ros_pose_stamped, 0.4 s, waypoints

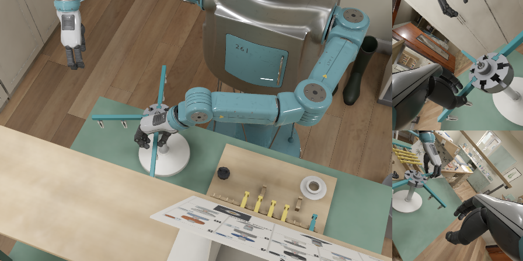R 426 -420 333, 0 0 -100, 94 34 0, 44, tips 15 17 124, 22 76 125, 4 76 125. L 549 -152 226, 14 -7 -99, -32 94 -12, 19, tips 15 -30 125, 21 -64 126, 3 -64 126. Base. Camera 1098 232 1400, -46 -21 -86, -38 92 -2
right_pose: {position: {x: 0.4264, y: -0.4198, z: 0.3329}, orientation: {x: 0.573, y: 0.820, z: 0.000, w: 0.002}}
right_gripper: {position: 0.0436}
right_thumb: {thumb_x: 0.0147, thumb_y: 0.0173, thumb_z: 0.1241}
right_index: {index_x: 0.0217, index_y: 0.0757, index_z: 0.1252}
right_middle: {middle_x: 0.0043, middle_y: 0.0760, middle_z: 0.1254}
left_pose: {position: {x: 0.5489, y: -0.1515, z: 0.2257}, orientation: {x: -0.168, y: 0.983, z: -0.048, w: 0.062}}
left_gripper: {position: 0.0192}
left_thumb: {thumb_x: 0.0149, thumb_y: -0.0297, thumb_z: 0.1246}
left_index: {index_x: 0.0213, index_y: -0.0638, index_z: 0.1255}
left_middle: {middle_x: 0.0034, middle_y: -0.0640, middle_z: 0.1258}
base: {forward: 0.0000, left: 0.0000, turn_left: 0.000}

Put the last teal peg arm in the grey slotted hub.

right_pose: {position: {x: 0.4262, y: -0.4189, z: 0.3324}, orientation: {x: 0.574, y: 0.819, z: 0.000, w: 0.001}}
right_gripper: {position: 0.0443}
right_thumb: {thumb_x: 0.0147, thumb_y: 0.0167, thumb_z: 0.1241}
right_index: {index_x: 0.0216, index_y: 0.0753, index_z: 0.1251}
right_middle: {middle_x: 0.0038, middle_y: 0.0755, middle_z: 0.1250}
left_pose: {position: {x: 0.5428, y: -0.1108, z: 0.2457}, orientation: {x: -0.168, y: 0.983, z: -0.048, w: 0.062}}
left_gripper: {position: 0.0200}
left_thumb: {thumb_x: 0.0150, thumb_y: -0.0296, thumb_z: 0.1246}
left_index: {index_x: 0.0213, index_y: -0.0641, index_z: 0.1256}
left_middle: {middle_x: 0.0035, middle_y: -0.0639, middle_z: 0.1258}
base: {forward: 0.0001, left: 0.0004, turn_left: 0.001}
